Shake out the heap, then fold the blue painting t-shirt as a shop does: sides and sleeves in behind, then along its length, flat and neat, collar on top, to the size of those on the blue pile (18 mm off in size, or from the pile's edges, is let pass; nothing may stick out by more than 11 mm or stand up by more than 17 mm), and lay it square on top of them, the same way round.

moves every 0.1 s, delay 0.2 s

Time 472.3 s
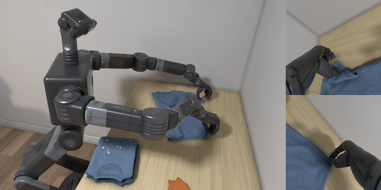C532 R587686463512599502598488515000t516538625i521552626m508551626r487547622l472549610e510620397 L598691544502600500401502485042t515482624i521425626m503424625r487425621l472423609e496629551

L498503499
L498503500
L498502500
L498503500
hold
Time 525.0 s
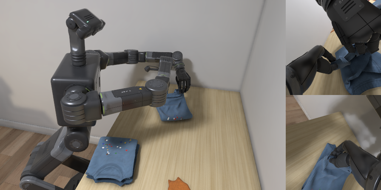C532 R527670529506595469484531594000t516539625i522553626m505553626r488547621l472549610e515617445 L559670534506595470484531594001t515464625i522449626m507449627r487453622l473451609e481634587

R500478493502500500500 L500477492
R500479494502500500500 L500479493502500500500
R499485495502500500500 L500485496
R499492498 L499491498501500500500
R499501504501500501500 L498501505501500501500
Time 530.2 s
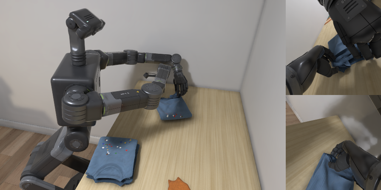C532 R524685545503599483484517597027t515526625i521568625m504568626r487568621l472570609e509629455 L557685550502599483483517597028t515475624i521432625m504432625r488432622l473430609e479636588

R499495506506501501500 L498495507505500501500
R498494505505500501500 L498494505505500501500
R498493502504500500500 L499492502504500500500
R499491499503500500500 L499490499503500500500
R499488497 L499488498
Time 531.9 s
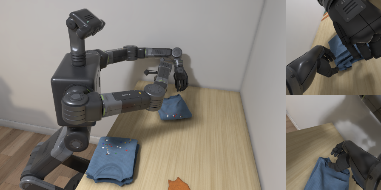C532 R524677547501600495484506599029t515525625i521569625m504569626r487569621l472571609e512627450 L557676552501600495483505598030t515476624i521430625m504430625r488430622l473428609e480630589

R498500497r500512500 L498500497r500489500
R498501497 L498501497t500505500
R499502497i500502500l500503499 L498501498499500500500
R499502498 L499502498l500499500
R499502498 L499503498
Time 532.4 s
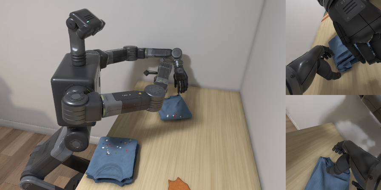C532 R523678546501600495484505599068t515505625i521588626m504589626r487589622l473589609e512628449 L556677551501600494483506598069t515496624i521411625m504411625r488411622l473411609e480630589

R498502498 L499503497499501499500l500498500
R499503498 L498503498
R499504498 L499504498
R499506498 L499506499
R499508498 L499508498
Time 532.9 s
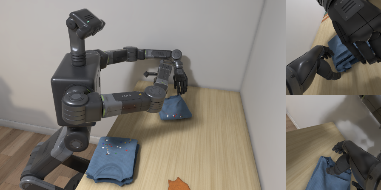C532 R523679546501600495484505599069t515505625i521589626m504589626r487590622l473592608e512629449 L556679551501600492484508598069t515496624i521411625m504411625r488411622l473410609e479631589

R499510499 L499510499
R499512499 L498512499
R499512499 L498512499499499500500
R499511498 L499511498
R499509499 L500509499
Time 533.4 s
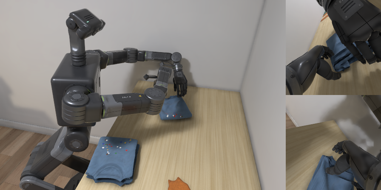C532 R523684546501600495484505599069t515505625i521589626m504589626r487590622l473592608e512632449 L556684551501600492484508598069t515496624i521411625m504411625r488411622l473411609e479634588

R499506499500500500500 L499506499
R499503499 L498503499
L499500499
hold
hold
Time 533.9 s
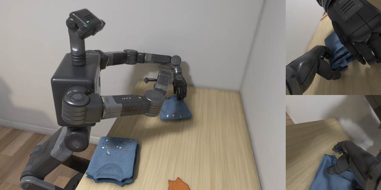C532 R523689545501600494484506599069t515505625i521589626m504589626r487590622l473592608e511634449 L556689550501600491483509598069t515496624i521411625m504411625r488411622l473411609e479636588

hold
R499499499 L499499499
R499501499 L499501499
R499502499 L499502499
R499503499 L499502499
R499502498 L499502498
R499502498 L499502498
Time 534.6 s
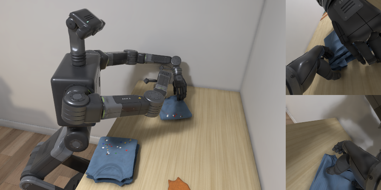C532 R523690545501600494484506599069t515505625i521589626m504589626r487590622l473592608e511635449 L556690550501600491483509598070t515496624i521411625m504411625r488411622l473411609e479636588

R499502498 L499502499
R499503499 L499502499
R499503499 L499503499
L499503498m501500500
R499502498t501500500
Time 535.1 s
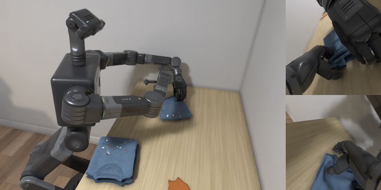C532 R523691545501600494484506599069t514504625i521589626m504589626r487590622l473592608e511636449 L556691550501600491483509598070t515496624i521411625m504411625r488411622l473411609e479637587

L499502499
Li500500501
hold
R500502499 Lm500500501
Rt502500500
hold
Rt501503500i500498500m500497500r500497500l500497501 Lt500497500m500503500r500502500l500501500
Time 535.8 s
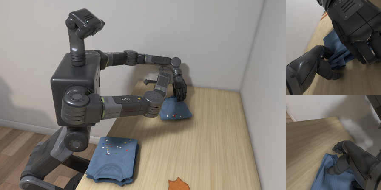C532 R523692545501600494484506598070t515504624i521589626m504589626r487590622l473592608e510636449 L556691550502600490483510598069t515496624i521411626m504411625r488411622l473411609e479638587

R499501497500500500500t500506500i500496500m500495500r500495500l500495501 L499502498t500495500i500502500m500505500r500505500l500504500
R499501496r500495500l500495501 L499502497t500495500m500505500l500503500
R500501496t500506500i500496500m500495500r500495500l500496500 L499502496500501500500t500495500i500502499m500505500r500505500l499499499
R500501496500500501500t501506501i500496500m500495500r500495500l500496500 L499502497t500496500i500503499m500505500r500505500l499497498
R500501496t501506501i500496500m500495500r500495500 L499502497500500500500t500496500i500504500m500505500r500505500l499496498
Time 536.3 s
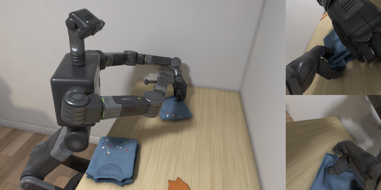C532 R523692545502600493484507598063t514507624i521585626m504585626r487585622l473586610e510636449 L556691549502599490484510598062t515491624i521413626m504414625r488415622l474418611e479638587

R500502496499500500500i500495500m500495500r500495500l500497500 L499502497t500496500i500506500m500505500r500505500l499492498
R500502496t500504500i500495500m500494500r500495500l500497500 L499502497500500501500t500496500m500505500r500505500
R499502496499500500500i500495500m500494500r500495500l500497500 L499502497499500501500t500496500i500505500m500505500r500505500
R500501496t500504500i500494500m500494500r500495500l500497500 L499502497499500500500t500496500i500505500m500505500r500505500
R500501496499500500500t501505500i500494500m500494500r500495500l500497500 L499503497499500500500t500496500i500505500m500505500r500505500
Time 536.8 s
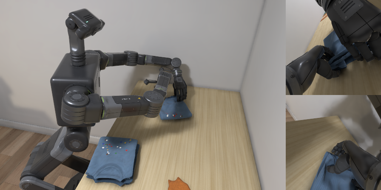C532 R524692543501600491484509598049t514512625i521577626m504575626r487576622l473580610e511635449 L556691548502599488484512598051t515486624i521420625m504421625r488424622l473410609e480638586

R500502496t501505500i500494500m500494500r500495500l500497500 L499503497499500500500i500505500m500505500r500506500
R499502496499500500500t500505500i500494500m500494500r500495500l500497500 L499503497499500500500t500495500i500505500m500505500r500506500
R500502496498500500500t500506500i500494500m500494500r500495500l500497500 L499502497498500500500i500505500m500505500r500506500
R500502496i500494500m500494500r500495500l500497500 L499502497498500500500t500495500i500505500m500505500r500506500
R500502496498500499500t501506500i500494500m500494500r500495500l500496500 L499502497497500500500t500495500i500505500m500505500r500506500
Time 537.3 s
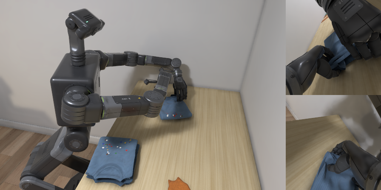C532 R524692542501599489484512598034t514517625i521568626m504566626r487568622l473575610e511635449 L557691547502599486484514598043t515484624i521426625m504427625r488433622l473410609e480639586

R499502495497500499500t501507500i500494500m500494500r500495500l500496500 L499503496497500500500t500495500i500505500m500505500r500506500
R499502496497500500500i500493500m500494500r500495500l500496500 L499503496497500500500t500495500i500505500m500505500r500506500
R500502496497500500500t500507499i500493499m500493499r500495500l500495500 L499503497497500500500t500494500i500505500m500505500r500506500
R500502496497500500500t501507499i500493499m500493499r500495500l500495500 L499503497497500499500i500506500m500505500r500506500
R500501496497500500500t501507500i500494500m500493500r500494500l500494500 L500503496496500499500t500494500i500506500m500505500r500506499
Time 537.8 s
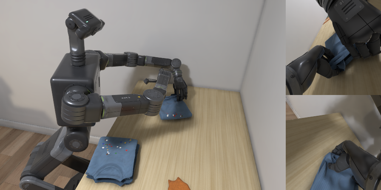C532 R524692541502599484484516597021t514522625i521559626m504558626r487561622l472569610e511634450 L557691545503598482484518597034t515482625i521432626m504433625r488441622l472410609e480640586

R500501496497500500500t501506500i500495500m500494499r500494500l500494500 L500502496496500500500t500493500i500506500m500505500r500506499
R500501496497500499500t501507500i500494499m500493499r500494500l500494500 L499502496496500500500i500507500m500506500r500505500
R500502495t501503500i500493499r500494500l500494500 L499502496t500493500i500507500m500506500r500505500
R500501495499500500500t501511498i500495498m501496498r500494499l500492500 L499502496t500493499i500508499m500506499
R500501496499500500500t503527492i499487495m501492496l500490499 L499502497499500500500t500492499i500509499m500507499
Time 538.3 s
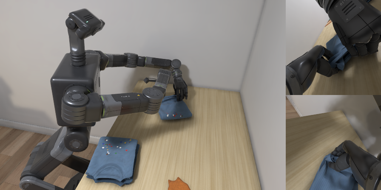C532 R524692539504598479484521596010t514526625i521552626m503551627r487551622l472559610e510632451 L557691544504597476484524596020t515476625i521441626m504440626r488451622l472410609e479641586

R500502497t505540484i498482491m501488494 L499502498t500492499i500508499m500506499
Rt506543481i497480490m501486493 Lt500498499i500508498m501506499
R499502498t506543481 Lt500498499i500504498m501507499
Li500503499
Ri497478489 L499503500t500496499m500501499
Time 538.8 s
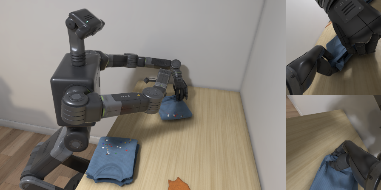C532 R525692539504597478484522596004t514530625i521549625m504549626r487548622l472549609e510632451 L557691543504597475485525595012t515474625i521448626m504446626r488453621l472410609e479642585

Rt506542480 Lt501482495i499510496m500504497
Lt503468489i498517492m500508495l500501500
Lt504461483i498522489m501511494
Ll500502501
Li496521490l500503501
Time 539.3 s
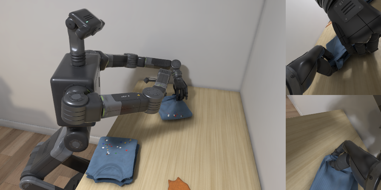C532 R525692539504597478484523596004t514530625i522548625m505550627r487548622l472549609e510632451 L557691543504597475484526595003t516467623i523449625m504449624r488453621l472411609e479642585

Lt504466484m500510495l500502501
Li498523489m500511495
Lt504465483l500499500
Li497524488m502511495
Lt504464483l501499500
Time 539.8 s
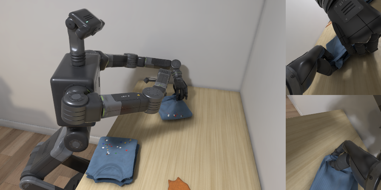C532 R525692539504597478484523596004t514530625i522548625m505550627r487548622l472549609e510632451 L557691543504597475484526595002t515467624i521449626m502450624r488453621l472412610e479642585

R499500498 L500501499
R498497498 L500498499m503511495
R498494498 L499494499t504463482
R498490497 L499490499501499500500
R499486497 L499486498m503511494
R499484496t506542480 L499484497501500500500t504463482
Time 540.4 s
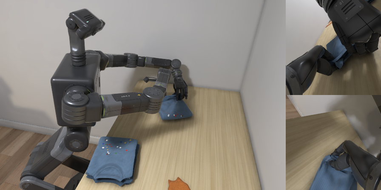C532 R525690538504597478484523596003t514530625i522548625m506550626r487548622l472549609e511631451 L557689543504597475484525596002t516467624i521449626m502451625r488453621l473413610e479641586

R499483496 L499484496502500500500m502512494
R499484495501500501500 L499484496
R499484495 L500484495502500500500
R500485494 L500484494
R500485494 L500485493501500500500
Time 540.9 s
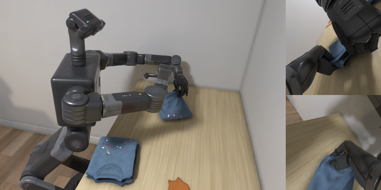C532 R525682537503598479484521596003t514530625i522548625m506550627r487548622l472549609e513628448 L557682542503597478483522596001t516467624i521449626m502452625r488453621l473413610e479638587

R500487494 L500488493501500500500t504463482
R499489496501500500500 L500490494
R499492497 L500492495501500500500
hold
R499498498 L499497498
